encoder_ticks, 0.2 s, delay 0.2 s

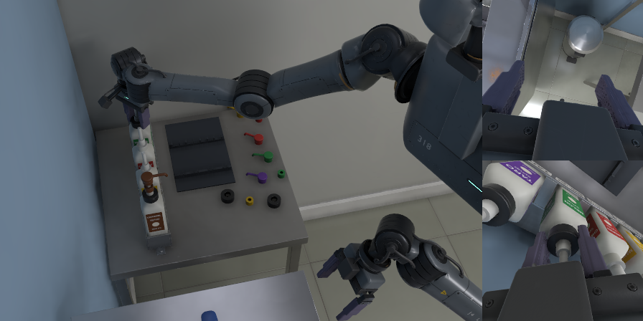R joints 39 36 32 42 47 -94 67, 418 -742 969, 0 0 -100, -33 94 0, 39. L joints 12 19 -57 132 -1 -100 45, 349 -3 1034, 47 -15 -87, -30 -96 0, 94. Torso joints 536. Base. Camera 864 371 2243, -36 -51 -78, -81 58 0
2495,2457,2409,2520,2586,978,2811,39,2181,2259,1398,3545,2033,912,2558,94,536,0,0,2048

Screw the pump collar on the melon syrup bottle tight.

2599,2468,2420,2391,2755,1073,3198,30,2181,2258,1398,3546,2033,910,2558,94,535,0,0,2048
